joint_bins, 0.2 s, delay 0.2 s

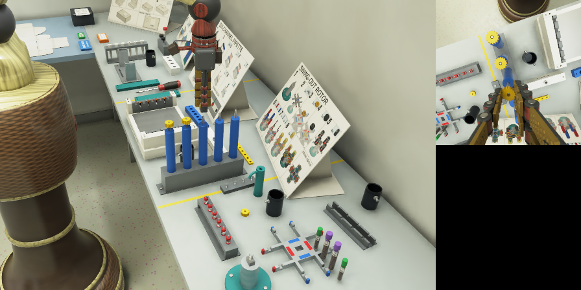R joints 32 19 29 81 0 50 -18, 556 -326 289, 0 0 -100, 25 97 0, 20. Torso joints 340. Base. Camera 206 -1293 886, 31 75 -59, 93 -36 3

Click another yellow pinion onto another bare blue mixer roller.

128 130 129 128 128 125 128 0 128 128 128 128
